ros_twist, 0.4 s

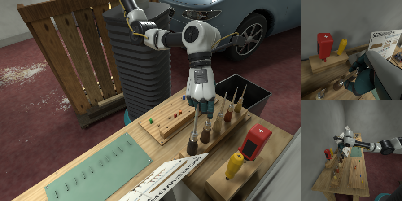R 590 -535 199, 20 6 -98, 30 -95 0, 14, tips 15 25 124, 16 64 126, 6 43 67, -10 42 58, -22 40 53. Base. Camera 654 -923 598, -43 60 -68, 85 51 -9

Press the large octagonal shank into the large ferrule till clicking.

twist: {linear: {x: 0.002, y: -0.001, z: 0.004}, angular: {x: 0.00, y: 0.00, z: 0.00}}
gripper: {position: 0.011}
thumb: {thumb_x: -0.003, thumb_y: 0.009, thumb_z: 0.002}
index: {index_x: -0.001, index_y: -0.007, index_z: 0.000}
middle: {middle_x: 0.000, middle_y: 0.001, middle_z: 0.006}
ring: {ring_x: 0.000, ring_y: -0.003, ring_z: 0.013}
little: {little_x: -0.001, little_y: 0.000, little_z: 0.002}
cmd_vel: {linear: {x: 0.000, y: 0.000}, angular: {z: 0.000}}
